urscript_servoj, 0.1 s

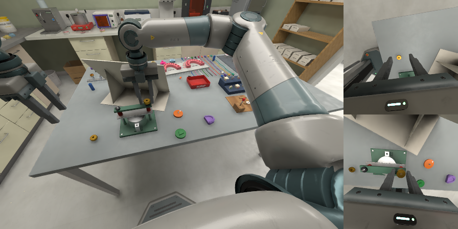R joints 106 22 -93 103 -75 90 -89, 552 -40 149, 0 -1 -100, -16 -99 1, 40. L joints 116 52 -103 109 108 -92 -39, 550 298 179, 0 0 -100, 100 -8 0, 60. Torso joints 639. Camera 131 -24 502, 64 -21 -74, -31 -95 0
servoj([1.8456, 0.3794, -1.6178, 1.8040, -1.3121, 1.5704, -1.5612]) # right
rq_move(175) # right
servoj([2.0302, 0.9080, -1.7943, 1.9098, 1.8790, -1.6141, -0.6781]) # left
rq_move(135) # left
set_torso([0.639])

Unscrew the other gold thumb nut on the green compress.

servoj([1.8916, 0.3812, -1.6772, 1.8075, -1.2799, 1.5132, -0.8961]) # right
servoj([2.0314, 0.9076, -1.7936, 1.9088, 1.8801, -1.6153, -0.6784]) # left
